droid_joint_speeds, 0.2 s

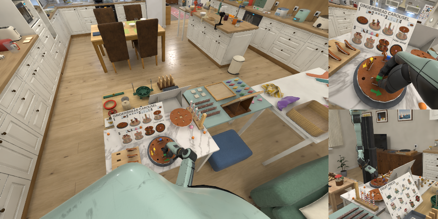R joints -35 -5 87 41 -66 -42, 302 344 79, -34 12 -93, 31 95 1, 4, tips 19 43 148, 30 66 150, 8 67 149, -14 52 68. Torso joints 843. Base. Head 54 50. Camera 76 66 1039, 38 52 -77, 81 -59 0

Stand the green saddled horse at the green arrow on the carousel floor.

[0.02, 0.01, -0.06, 0.02, 0.03, -0.06, 1.00, 0.000, 0.000, 0.000, 0.000, 0.000, 0.000, 0.000, 0.000, 0.000, 0.000, 0.000, 0.000, 0.000, 0.000, 0.000, 0.00, 0.00, 0.00]
